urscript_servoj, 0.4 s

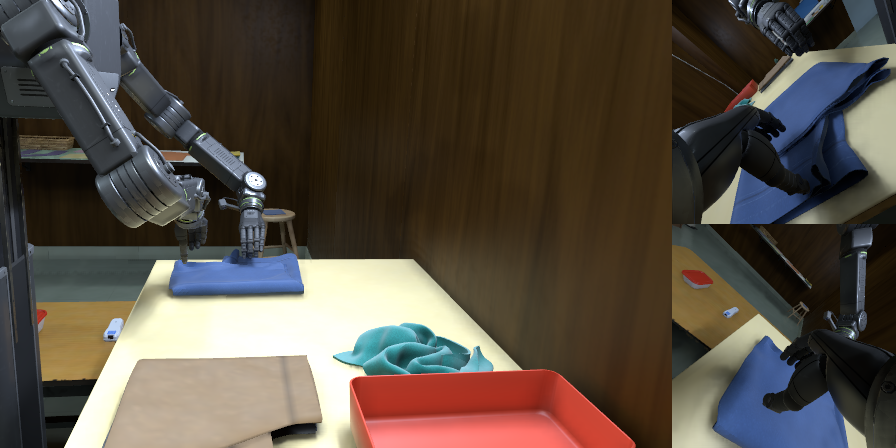R joints 35 26 -91 108 40 -36 -7, 260 90 88, 0 17 -98, 0 98 17, 51, tips 13 8 104, 18 71 105, 3 73 106, -10 73 102, -23 74 91. L joints 30 53 -67 71 128 -54 -111, 395 250 37, 0 -24 -97, 0 97 -24, 70, tips 12 2 105, 18 -80 105, 3 -81 105, -11 -81 102, -23 -81 90. Torso joints 862. Base. Camera 382 -1175 454, 16 96 -23, 99 -16 4
servoj([0.6086, 0.4596, -1.5864, 1.8859, 0.6932, -0.6267, -0.1188]) # right
rq_move(94) # right
set_thumb([0.013, 0.008, 0.104]) # right
set_index([0.018, 0.071, 0.105]) # right
set_middle([0.003, 0.073, 0.106]) # right
set_ring([-0.010, 0.073, 0.102]) # right
set_little([-0.023, 0.074, 0.091]) # right
servoj([0.5212, 0.9196, -1.1741, 1.2439, 2.2343, -0.9469, -1.9302]) # left
rq_move(33) # left
set_thumb([0.012, 0.002, 0.105]) # left
set_index([0.018, -0.080, 0.105]) # left
set_middle([0.003, -0.081, 0.105]) # left
set_ring([-0.011, -0.081, 0.102]) # left
set_little([-0.023, -0.081, 0.090]) # left
set_torso([0.862])
set_base([0.000, 0.000, 0.0000])

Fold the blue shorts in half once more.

servoj([0.6370, 0.5776, -1.6125, 1.9349, 0.7620, -0.5641, -0.1791]) # right
rq_move(113) # right
set_thumb([0.012, 0.011, 0.105]) # right
set_index([0.018, 0.069, 0.105]) # right
set_middle([0.003, 0.070, 0.106]) # right
set_ring([-0.010, 0.070, 0.102]) # right
set_little([-0.023, 0.071, 0.092]) # right
servoj([0.4718, 0.9650, -1.1996, 1.3115, 2.2695, -0.8860, -1.9709]) # left
rq_move(32) # left
set_thumb([0.012, 0.003, 0.104]) # left
set_index([0.018, -0.081, 0.105]) # left
set_little([-0.023, -0.082, 0.089]) # left
set_torso([0.861])
set_base([0.000, 0.000, -0.0002])
